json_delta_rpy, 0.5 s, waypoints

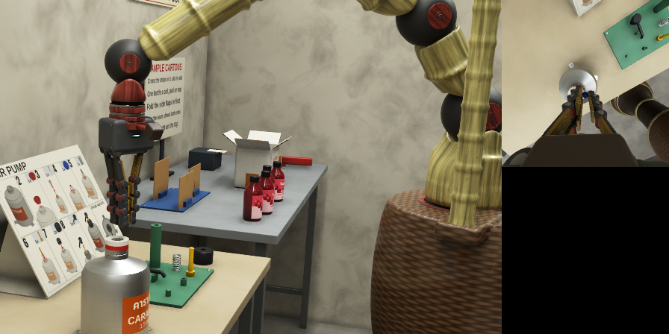R 483 527 977, 0 -1 -100, -12 -99 1, 12. Camera -393 1386 1297, 56 -81 -18, -81 -58 6

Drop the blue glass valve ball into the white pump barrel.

{"arm": {"position": {"x": -6.0, "y": 22.7, "z": -14.8}, "rotation": {"roll": 0.4, "pitch": 0.0, "yaw": 0.0}, "grip": 0.06}}
